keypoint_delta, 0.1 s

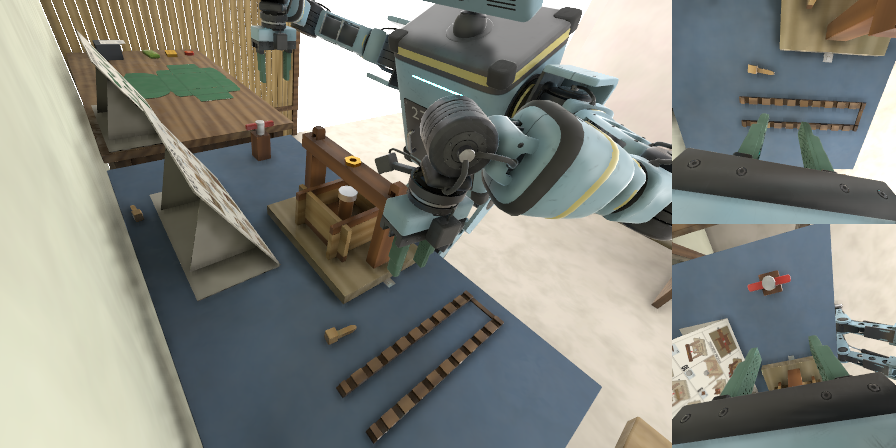R -146 271 944, 0 100 0, 80 0 60, 64. L 150 339 320, 1 100 1, 89 -1 45, 40. Base. Camera 567, 7 65 76, 99 -11 0

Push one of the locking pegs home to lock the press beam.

R482500527499500502499500502 L488514499495499507505499491 B500500500
